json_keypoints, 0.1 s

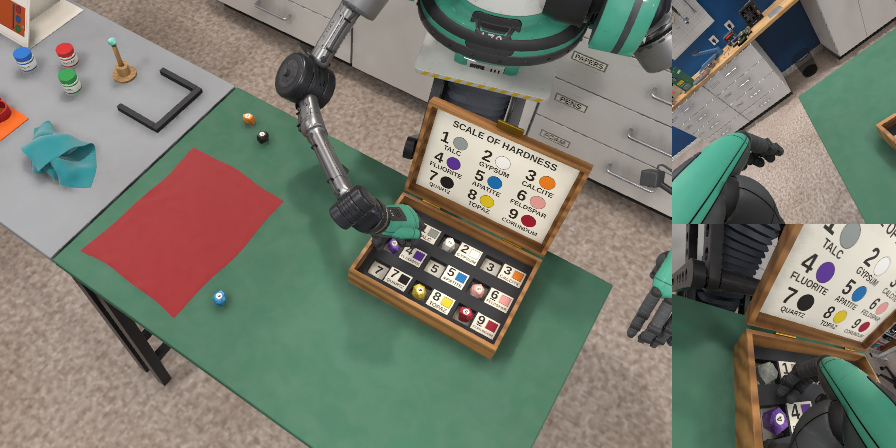R 404 -78 43, 1 0 -100, -68 74 -1, 46, tips 15 16 124, 24 77 125, 7 77 125, -10 40 66, -21 39 59. L 503 347 233, 1 0 -100, -98 18 -1, 96, tips 15 12 123, 21 -106 124, 4 -106 125, -13 -107 122, -28 -104 102. Base. Camera 1065 26 1122, -51 -18 -84, -33 95 0
{"right": {"points": [403.4, -77.5, 162.7, 426.4, -102.2, 42.9, 381.9, -53.7, 42.5], "thumb": [14.5, 16.2, 124.2], "index": [23.9, 76.8, 125.3], "middle": [6.6, 77.2, 125.2], "ring": [-9.9, 40.1, 66.1], "little": [-21.0, 38.9, 59.0]}, "left": {"points": [501.9, 347.2, 352.8, 445.7, 357.2, 232.3, 559.8, 336.2, 233.2], "thumb": [15.0, 12.0, 123.1], "index": [21.1, -105.7, 124.2], "middle": [4.0, -106.2, 125.3], "ring": [-12.6, -106.9, 121.5], "little": [-28.1, -104.4, 102.2]}, "base": [0.0, 0.0, 0.000]}

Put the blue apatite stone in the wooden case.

{"right": {"points": [405.1, -81.7, 178.5, 427.3, -106.8, 58.7, 384.2, -57.6, 58.3], "thumb": [14.6, 16.2, 124.2], "index": [23.9, 76.7, 125.2], "middle": [6.7, 77.4, 125.2], "ring": [-10.0, 39.9, 65.8], "little": [-21.1, 38.9, 59.9]}, "left": {"points": [501.8, 347.2, 352.8, 445.6, 357.2, 232.4, 559.7, 336.3, 233.3]}}
